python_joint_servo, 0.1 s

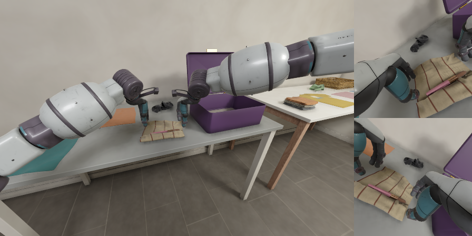R joints -17 135 49 104 76 -49 71, 848 -218 880, 1 7 -100, 100 -7 0, 45, tips 21 25 153, 30 89 155, 6 90 154. L joints 116 23 -66 89 49 -85 55, 898 -27 883, 0 -6 -100, -100 8 0, 38, tips 21 -29 153, 30 -87 155, 6 -88 155. Torso joints 238. Base. Head -16 28. Camera 278 -25 1212, 85 -25 -47, -28 -96 0
right.servo_j([-0.291, 2.356, 0.854, 1.816, 1.321, -0.852, 1.231])
right.gripper.move(0.045)
right.move_thumb(0.021, 0.025, 0.153)
right.move_index(0.030, 0.089, 0.155)
right.move_middle(0.006, 0.090, 0.154)
left.servo_j([2.032, 0.403, -1.147, 1.556, 0.859, -1.481, 0.956])
left.gripper.move(0.038)
left.move_thumb(0.021, -0.029, 0.153)
left.move_index(0.030, -0.087, 0.155)
left.move_middle(0.006, -0.088, 0.155)
torso.move(0.238)
base.move(0.000, 0.000, 0.000)
head.move(-0.281, 0.485)

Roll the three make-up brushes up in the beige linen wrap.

right.servo_j([-0.295, 2.371, 0.851, 1.802, 1.316, -0.860, 1.236])
right.gripper.move(0.041)
right.move_thumb(0.021, 0.026, 0.153)
right.move_index(0.030, 0.088, 0.155)
right.move_middle(0.006, 0.088, 0.154)
left.servo_j([2.029, 0.407, -1.152, 1.569, 0.859, -1.490, 0.953])
left.move_thumb(0.022, -0.029, 0.153)
